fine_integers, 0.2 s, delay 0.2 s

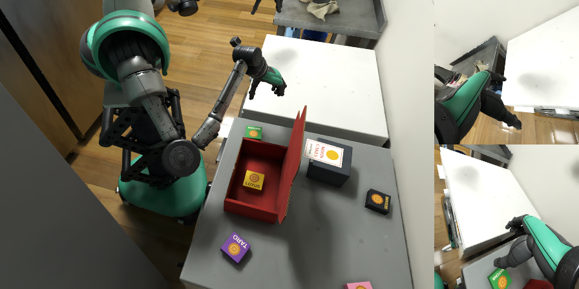R 433 -193 128, -2 8 -100, 97 24 0, 78, tips 15 0 125, 21 93 125, 4 93 126, -13 94 121, -27 94 108. L 570 238 203, 0 0 -100, -100 0 0, 96, tips 15 12 123, 21 -106 124, 4 -106 125, -12 -107 122, -28 -104 102. Base. Camera 139 -835 720, 12 60 -79, 98 -19 0
43325,-19337,12835,-18931,-24272,-769,7798,1518,-3,12461,2110,9300,12547,386,9290,12552,-1279,9393,12145,-2748,9367,10756,57031,23829,20273,-22214,22215,0,9600,1512,1201,12308,2108,-10567,12423,402,-10620,12530,-1249,-10690,12154,-2810,-10438,10221,0,0,0

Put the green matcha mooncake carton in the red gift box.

43376,-19303,12841,-18936,-24271,-782,7787,1521,1,12463,2104,9289,12539,389,9308,12553,-1272,9344,12141,-2777,9450,10714,57062,23864,20232,-22219,22219,-1,9600,1512,1201,12308,2108,-10567,12423,402,-10620,12530,-1250,-10690,12154,-2810,-10438,10221,169,450,-554
